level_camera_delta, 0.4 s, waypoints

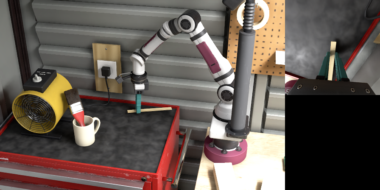R -41 1095 1691, -4 100 1, -13 -2 99, 16. Camera 1119, -1 52 85, 100 2 0

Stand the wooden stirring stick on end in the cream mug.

R478420481507493520493
